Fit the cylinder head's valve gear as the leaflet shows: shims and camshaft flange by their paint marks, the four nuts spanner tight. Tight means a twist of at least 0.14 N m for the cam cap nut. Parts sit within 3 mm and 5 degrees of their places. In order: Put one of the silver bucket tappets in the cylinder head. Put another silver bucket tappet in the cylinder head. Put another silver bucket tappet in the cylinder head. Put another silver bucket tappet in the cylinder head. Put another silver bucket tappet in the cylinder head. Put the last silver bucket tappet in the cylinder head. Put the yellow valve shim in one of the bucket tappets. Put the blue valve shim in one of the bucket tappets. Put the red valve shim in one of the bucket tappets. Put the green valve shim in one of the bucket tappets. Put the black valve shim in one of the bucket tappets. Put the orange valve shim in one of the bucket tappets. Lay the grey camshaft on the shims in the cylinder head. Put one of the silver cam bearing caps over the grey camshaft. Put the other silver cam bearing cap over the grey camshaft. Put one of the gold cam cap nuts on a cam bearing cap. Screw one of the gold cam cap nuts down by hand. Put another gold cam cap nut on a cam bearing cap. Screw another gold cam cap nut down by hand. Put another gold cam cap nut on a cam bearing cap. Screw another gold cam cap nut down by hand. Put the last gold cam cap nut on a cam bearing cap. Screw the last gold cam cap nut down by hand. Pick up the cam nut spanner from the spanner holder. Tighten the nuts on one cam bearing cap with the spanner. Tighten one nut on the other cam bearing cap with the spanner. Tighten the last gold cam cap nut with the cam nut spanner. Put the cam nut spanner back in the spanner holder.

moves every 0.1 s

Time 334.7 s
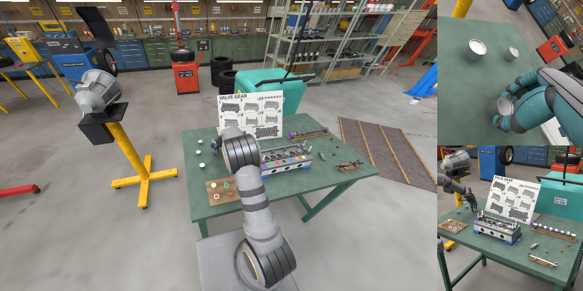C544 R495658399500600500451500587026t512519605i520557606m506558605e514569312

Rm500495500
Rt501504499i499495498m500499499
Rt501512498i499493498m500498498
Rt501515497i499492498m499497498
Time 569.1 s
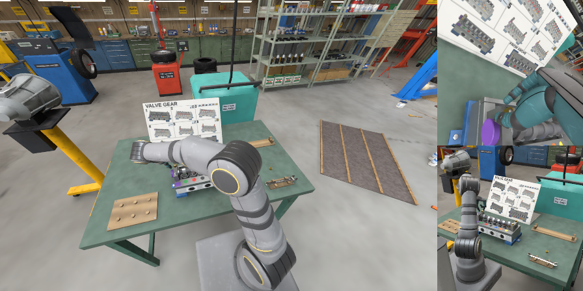C544 R448630351500600500535500594008t513524604i513554606m505536562e508558293

R521499489t499500500
R525500502
R520500513t499500500i499493498
R506499522
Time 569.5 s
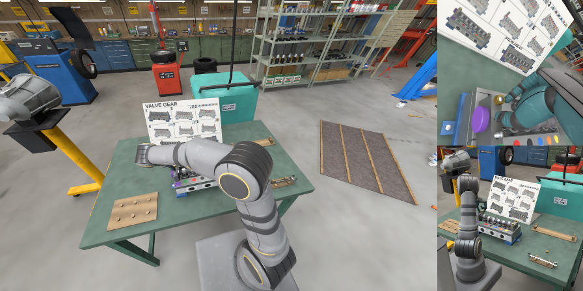C544 R454630350500600500535500594008t513525604i513555606m505536562e512556290

R491500521i500499500
R481500512
R479500498
R482500487t506505500
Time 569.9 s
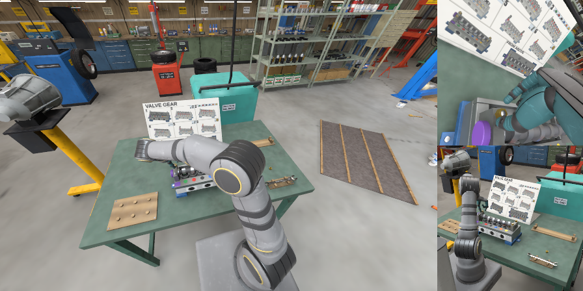C544 R450630354500600500535500594012t508520605i513554606m505536562e509558294

R496500481t506506499
R510499479t502502500
R521499489
R525500501t499499500
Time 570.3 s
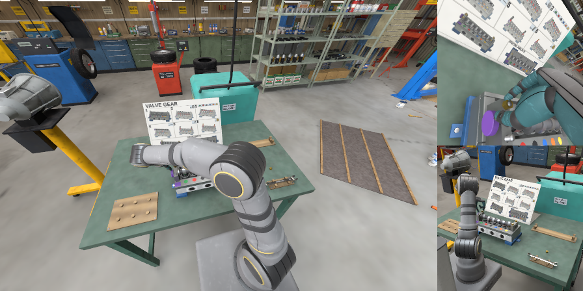C544 R450630349500600500535500594011t514525605i513560607m505536562e510557290

R519500513
R506499522i500495499e501505512
R491500521i500499500
R482500513
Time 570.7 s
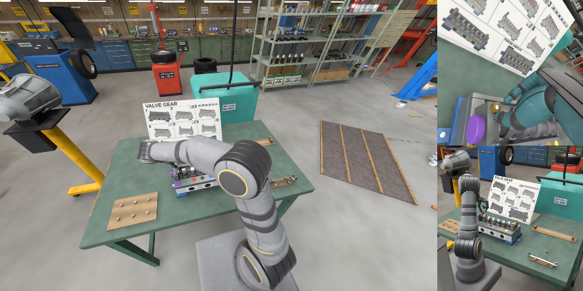C544 R454630353500600500535500594008t513524605i513554605m505536562e511557292

R479499498
R482500487t506505500
R495500480t506506499
R510500479t502502500
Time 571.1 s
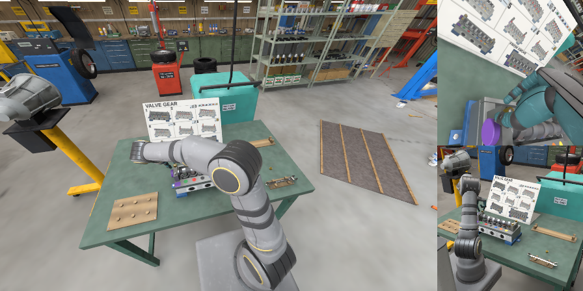C544 R448630352500600500535500594009t513524605i513554606m505536562e509558293

R521499489t499500500
R525500502
R520499513t499500500i499493498
R507499522i500494498
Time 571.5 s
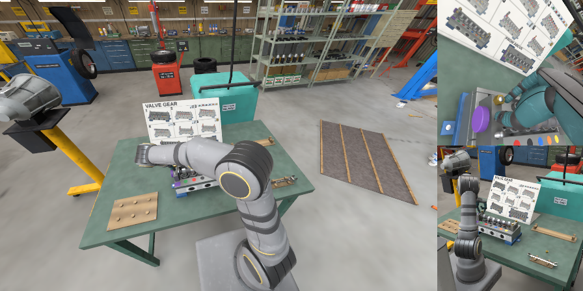C544 R453630350500600500535500594008t513525605i513555606m505536562e512556290

R491500521i500499500
R481500513
R479500498
R482500487t506505500
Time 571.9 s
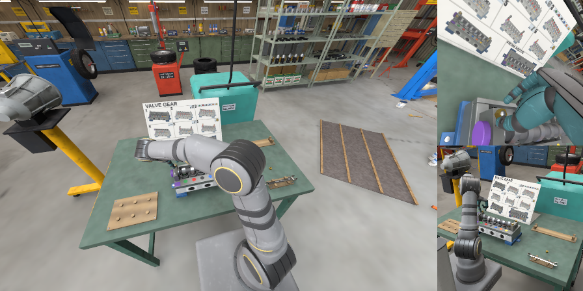C544 R450630354500600500535500594013t509520605i513554606m505536562e509558294

R496500480t506506499
R510499479t502502500
R521499489
R526500500t499499500
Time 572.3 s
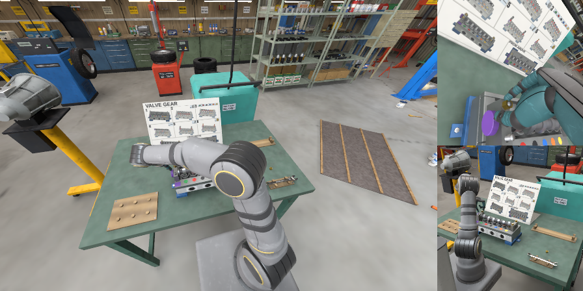C544 R450630349500600500535500594011t514525605i514561607m505536562e511557290

R522500503i499493498
R513499505i500494499
Ri500499500
hold
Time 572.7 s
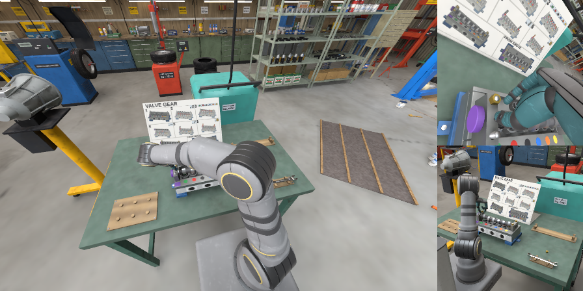C544 R455630350500600500535500594008t513524605i513553605m505536562e513555289

Ri500501500
hold
R501498501t500498500i500502500
R505490501500499500500t500497500i500504500
R511481502500498500500t500497500
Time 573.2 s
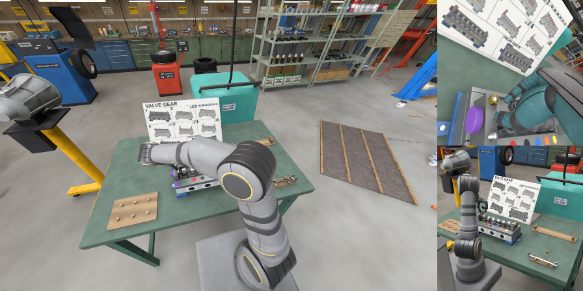C544 R455629350500600500535500594011t513523605i513556606m505536562e513555289

R528475505500494500500
R545475508500491500500
R560480511500489500500
R569486513500489500500
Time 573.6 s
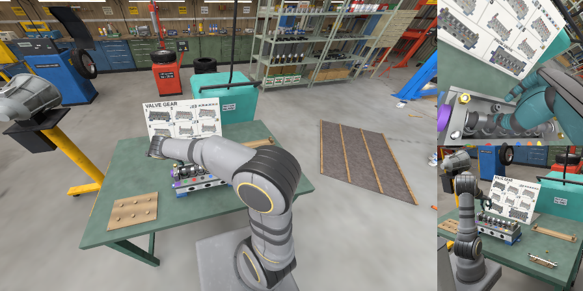C544 R466622352500600500528500596013t513521605i513558606m505536562e521551281

R574491514500490500500
R576495514500491500500
R577497514500492500500
R576499514500491500500
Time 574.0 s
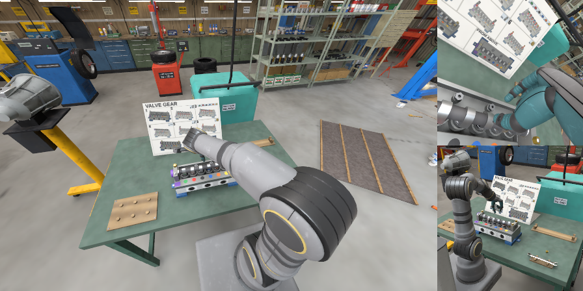C544 R488620356500600500518500598013t513521605i513558606m505536562e528549268

R576501514500491500500
R576503514500490500500
R576507514500489500500
R575510514500489499500
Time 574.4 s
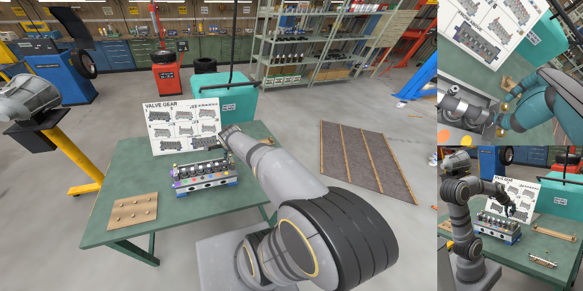C544 R511621360499600500508500600013t513521605i513558606m505536562e532549263

R574515514500489499500
R573520514500489499500
R572526513500489499500
R571530513500489499500
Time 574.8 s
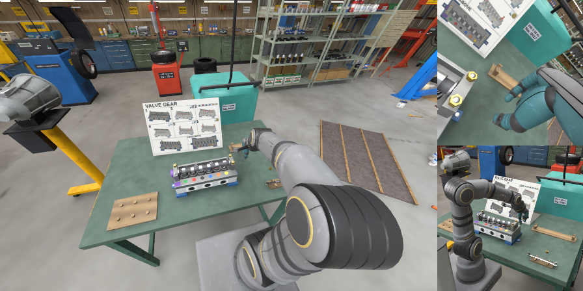C544 R533626364499600499496501600013t513521605i513558606m505536562e535549267

R570534512500489499500
R568535513501489499500
R566536513502490499500
R562535513503490499500
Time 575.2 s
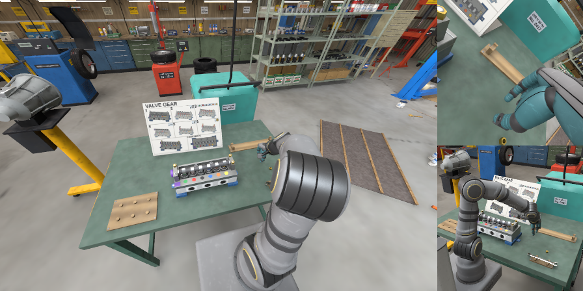C544 R553637367499600498485502599014t513521605i513558606m505536562e532550282

R554532511502491499500
R545528509502492500500
R533521507
R522514505501497500500
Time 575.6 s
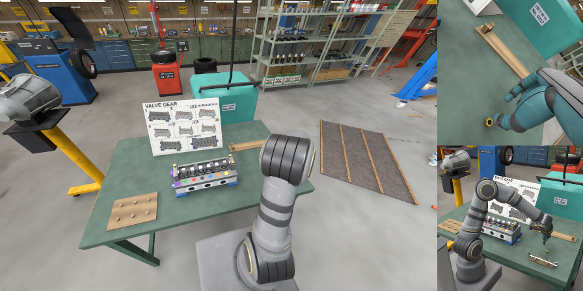C544 R568646370500600499476500597014t513521605i513558606m505536562e534556298

R513508503
hold
hold
hold
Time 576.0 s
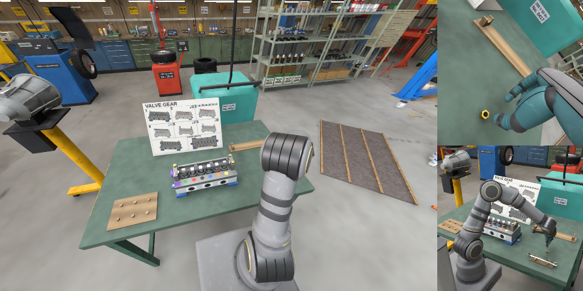C544 R572648371500600500475500597014t513521605i513558606m505536562e535558301

hold
R499508499500499500500
R499517499500498500500
R499526499
R500530499500498500500
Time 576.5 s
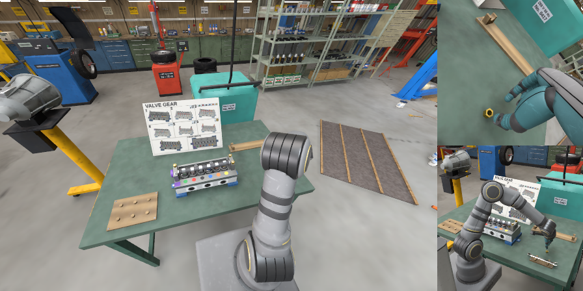C544 R571652371500600500474500596014t513521605i513558606m505536562e536559303

R500528499
R500523499t500504500i500497500
R500515500t500506500i500494500
Rt500506500
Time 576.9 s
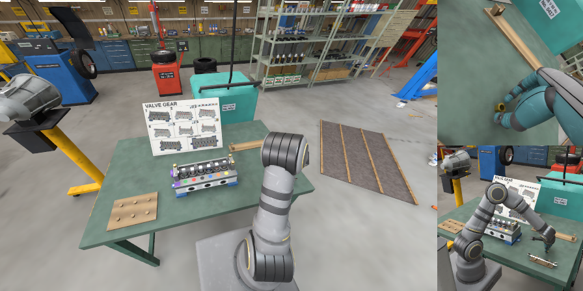C544 R571660370500600500473500596009t513524605i513555606m505536562e537562307

Rt500505500i500494500
Rt500505500i501494500
R499501501t500505500i501494500
Rt500503499i500495499
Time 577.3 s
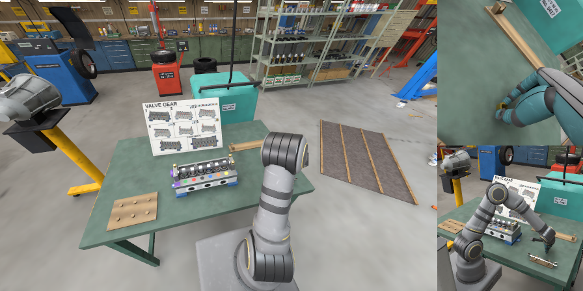C544 R571660371500600500473500596003t513528605i513551606m505536562e537562307

Rt501508497i501491496m500500498
R500501500t501514495i502487494m500500497
hold
Rt501515495i502487495m500500497
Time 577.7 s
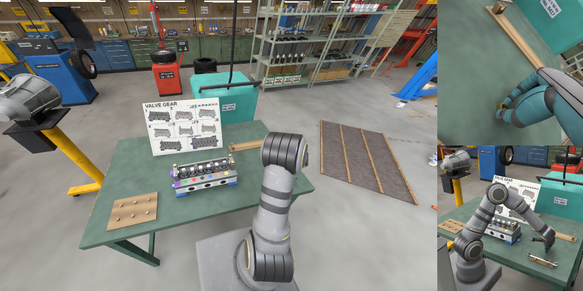C544 R571661371500600500472500596002t513529605i513549605m506536560e537563307

hold
Rm500500497
R499498500
R496490499
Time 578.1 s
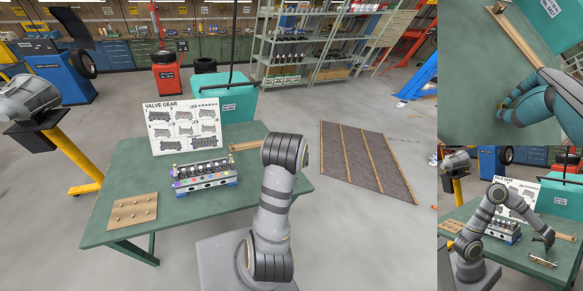C544 R571660370500600500473500596002t512529604i513549605m506536557e537562307

R490479498500499500500t502514495m500500497
R475467494500497500500
R460460490500495500500
R447455487500494500500
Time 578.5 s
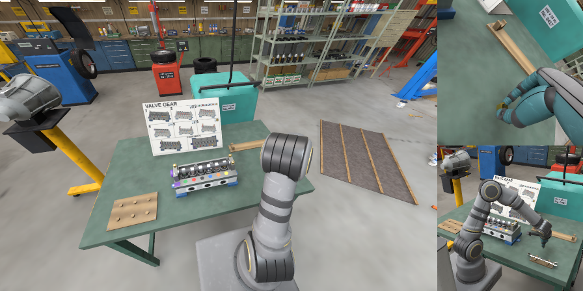C544 R564651369500600500470500595001t513529604i513549605m506536554e534557300

R441454485500493500500m500501499
R438453485499493500500
R437453485499493500500
R436453485499493500500
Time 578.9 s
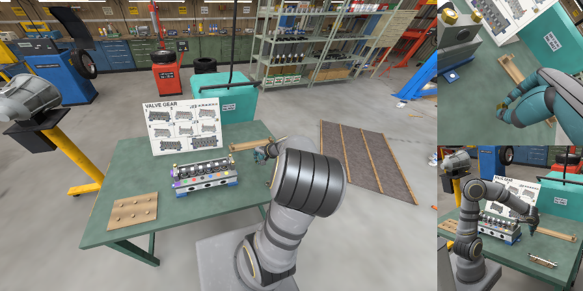C544 R545637364500600500463500593002t513529604i513549605m506537553e533550281

R436454484500493501500
R434457484500493501500
R432461483500493501500
R430467482500492500500
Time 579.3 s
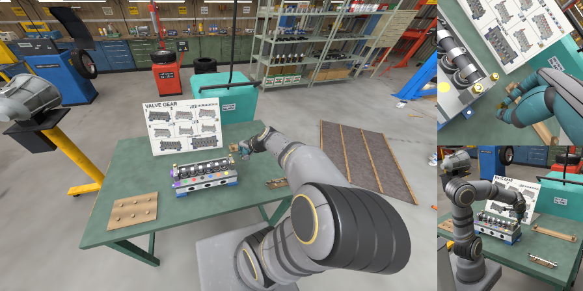C544 R525624359500600500456500590002t513529604i513549605m506537553e536549265

R428473482500492500500
R426479481500492500500
R424484481500493500500
R423490481499493501500
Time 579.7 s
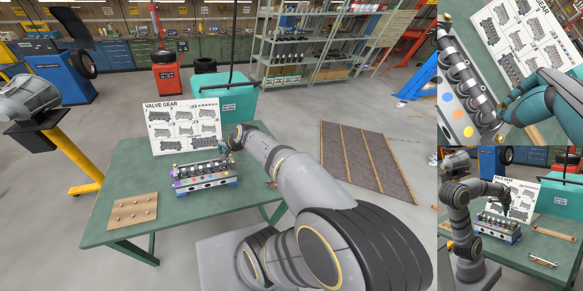C544 R502618353501600500449500586002t513529604i513549605m506537553e536550259

R423494481499494501500
R422498481499494501500
R422501481500494501500
R423504480500493501500
